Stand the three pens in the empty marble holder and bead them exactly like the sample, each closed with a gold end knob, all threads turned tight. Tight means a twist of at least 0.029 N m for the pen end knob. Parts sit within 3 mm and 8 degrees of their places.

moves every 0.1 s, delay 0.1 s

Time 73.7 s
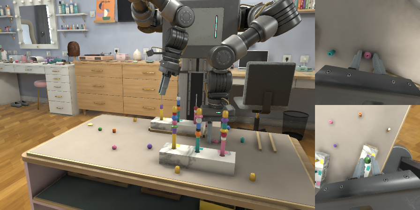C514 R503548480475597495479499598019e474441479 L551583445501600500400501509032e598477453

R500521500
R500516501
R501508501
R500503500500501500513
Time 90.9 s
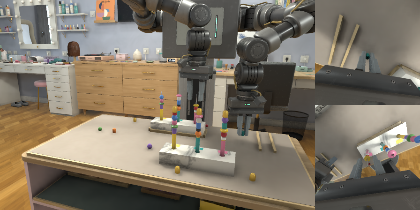C514 R533549466500600500417500555032e479452476 L574574447500600500400500509012e625473452

R459515469 L474456515
R461525470 L470460518
R464529471 L467463520
R465532472 L465467522
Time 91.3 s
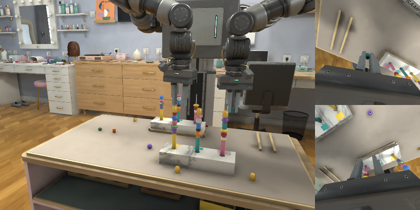C514 R517553453500600501417500555029e468455477 L564555453500600500400500509012e618459452

R465533472 L462470523e462471507
R465534473 L459475524e458469510
R466533474 L459481525e458479511
R473527479 L466490522
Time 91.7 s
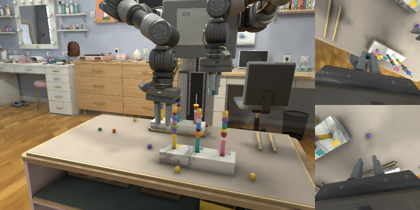C514 R501567441500600501417499555029e464465477 L548542463500600500400500509012e602447455

R481519484 L475497516
R491509491 L487500508
hold
hold
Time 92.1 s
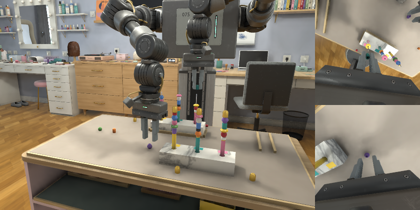C514 R492576435500600501417500555029e464472477 L537539470500600500400500509012e591445458

hold
L500500500
hold
R500506499 L499503499
